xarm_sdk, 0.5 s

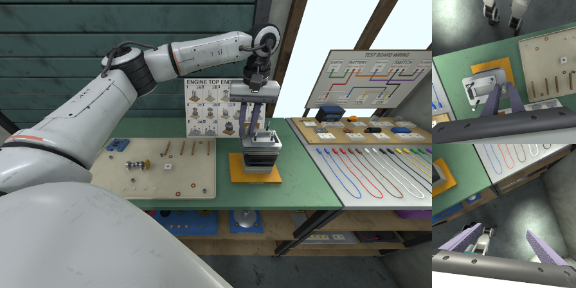R 405 -302 299, 0 0 -100, 0 -100 0, 128. L 529 184 203, 0 0 -100, -49 87 0, 23. Base. Head 34 42. Camera 139 47 505, 62 42 -67, 56 -83 0
right.set_servo_cartesian([404.7, -302.3, 298.7, -179.9, 0.0, -0.1])
right.set_gripper_position(850)
left.set_servo_cartesian([529.2, 184.4, 203.2, 179.8, 0.1, -150.5])
left.set_gripper_position(152)
base.move(0.0, 0.0, 0.0)
head.move(34.0, 41.9)

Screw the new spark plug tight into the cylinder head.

right.set_servo_cartesian([404.8, -302.3, 298.6, -179.9, 0.0, -0.1])
left.set_servo_cartesian([529.1, 184.5, 202.8, 180.1, 0.0, -89.7])
base.move(0.1, 0.1, 0.0)
